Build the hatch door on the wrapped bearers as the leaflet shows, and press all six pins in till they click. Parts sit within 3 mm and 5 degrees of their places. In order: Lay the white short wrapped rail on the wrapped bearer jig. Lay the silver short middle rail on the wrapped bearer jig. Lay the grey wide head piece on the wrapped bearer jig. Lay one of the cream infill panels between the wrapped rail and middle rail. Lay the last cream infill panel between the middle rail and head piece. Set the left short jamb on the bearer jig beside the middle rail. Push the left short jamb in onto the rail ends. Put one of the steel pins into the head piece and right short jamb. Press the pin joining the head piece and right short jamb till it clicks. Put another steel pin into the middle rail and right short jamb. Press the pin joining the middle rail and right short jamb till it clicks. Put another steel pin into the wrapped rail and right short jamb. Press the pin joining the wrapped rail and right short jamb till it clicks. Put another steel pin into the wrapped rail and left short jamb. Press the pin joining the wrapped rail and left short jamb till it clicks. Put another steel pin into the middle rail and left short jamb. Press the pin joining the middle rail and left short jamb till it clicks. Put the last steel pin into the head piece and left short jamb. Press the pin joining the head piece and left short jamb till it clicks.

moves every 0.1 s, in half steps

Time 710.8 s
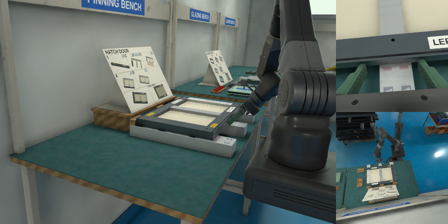C516 R572590539441576529544501590090e597455495

hold
hold
R498488498
R507472495
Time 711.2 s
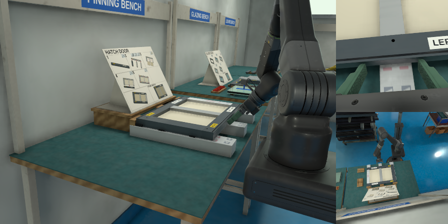C516 R572589539441576529544501590090e597454494

R522452487500500500500
R534438489500502500460
R542448519500506500460
R544468556502512502460
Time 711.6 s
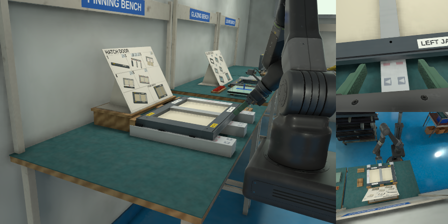C516 R578578539442576530546501589088e598447485

R545486584502518502460
R546494594504520503460
R546498594504520503500
R548500595504522503500
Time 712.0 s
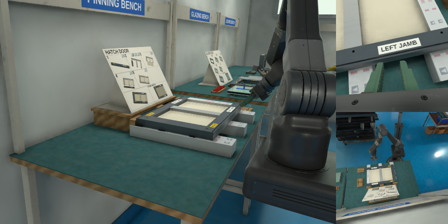C516 R588576559445574539558501582026e603452490

R547504597504522503500
R545510596504522503500
R546514594504520501500
R546518592506520501500
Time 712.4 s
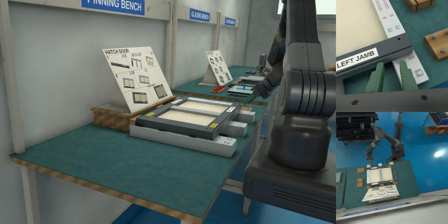C516 R599578580450572548570500572026e606460498

R546522592506522503500
R546526592504522503500
R544528592504520503500
R541530586504518503500
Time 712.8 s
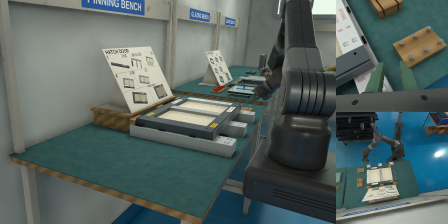C516 R609584600456570557580501561026e610473508

R524534565504514501500
R508534540
R497528518
R497518508
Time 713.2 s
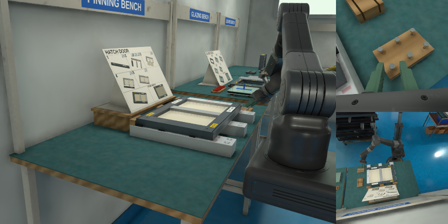C516 R612590610459569560583500556026e611482514

R498508502
hold
hold
R496502499
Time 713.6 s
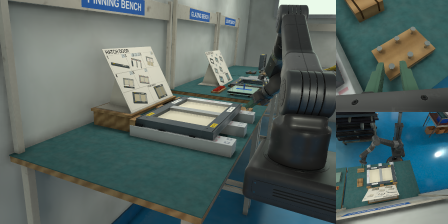C516 R612592611460569560583500556026e611483514

R495506503
R493514507502502500500
R491518507
R491514505
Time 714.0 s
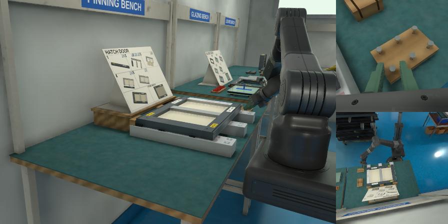C516 R610595612460568561584500555026e610486516

R495506503
R500502502
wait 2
R500498498500500500474
hold
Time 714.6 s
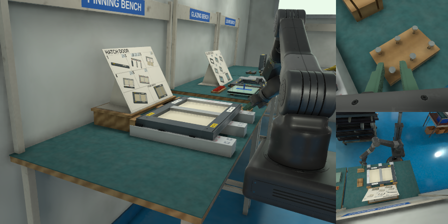C516 R610596613460568561584500555026e610487516

hold
hold
hold
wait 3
R498492498
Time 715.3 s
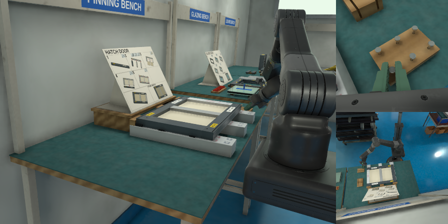C516 R610596613460568561584500555011e610487516

R498480498
R498460498
R498442498
R491424492500498500500
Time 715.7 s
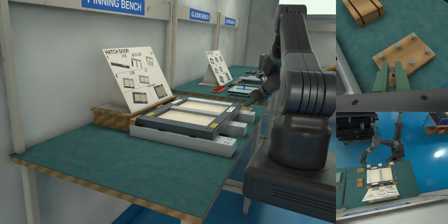C516 R610589613460568561584500555011e609482514

R480418487500496500500
R452438468500492500500
R425466449500488500500
R410480441500484500500
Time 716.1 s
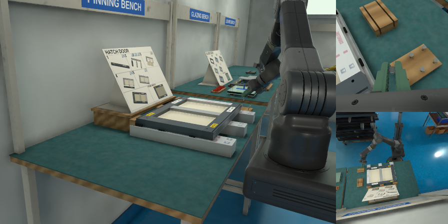C516 R600576607457568559581499559011e604470507

R409484439500484500500
R409486437498484502500
R407486436498484502500
R409486439500484500500
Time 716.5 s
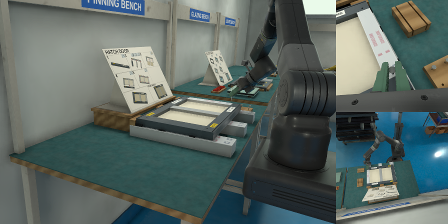C516 R580573594450568553573500568011e595461501

R409488439500484500500
R409488437498484500500
R409490437498482500500
R409490437500482500500
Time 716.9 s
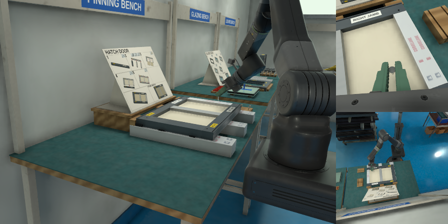C516 R563571582446569548566500575011e587455495

R409492437500484502500
R409492437500484502500
R409492437500484500500
R409496437500484500500
